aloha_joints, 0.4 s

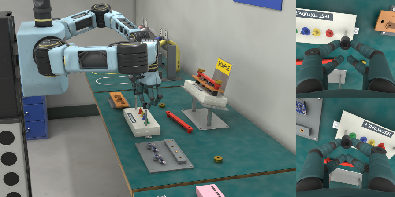R joints 96 36 -97 109 -87 84 141, 430 -96 922, 0 0 -100, -35 94 0, 14, tips 19 -14 131, 19 17 131, -19 6 128, -19 -7 128. L joints 107 33 -110 108 -79 76 167, 431 90 922, 0 0 -100, -10 100 0, 16, tips 19 15 131, 19 -17 131, -19 -11 129, -19 10 129. Torso joints 661. Base. Camera 81 -1548 1436, 22 92 -31, 97 -23 0
[1.871, 0.571, -1.920, 1.885, -1.383, 1.322, 2.915, 0.14, 0.019, 0.015, 0.131, 0.019, -0.017, 0.131, -0.019, -0.011, 0.129, -0.019, 0.010, 0.129, 1.674, 0.637, -1.700, 1.903, -1.519, 1.475, 2.469, 0.13, 0.019, -0.014, 0.131, 0.019, 0.017, 0.131, -0.019, 0.006, 0.128, -0.019, -0.007, 0.128, 0.661, 0.000, 0.000, 0.000]

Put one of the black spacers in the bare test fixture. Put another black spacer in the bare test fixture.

[1.842, 0.566, -1.941, 1.883, -1.416, 1.293, 2.921, 0.01, 0.019, 0.011, 0.130, 0.019, -0.010, 0.129, -0.019, -0.011, 0.129, -0.019, 0.010, 0.129, 1.644, 0.632, -1.721, 1.899, -1.554, 1.446, 2.472, 0.00, 0.019, -0.005, 0.128, 0.019, 0.002, 0.126, -0.019, 0.002, 0.126, -0.019, -0.003, 0.126, 0.661, 0.000, 0.000, 0.000]
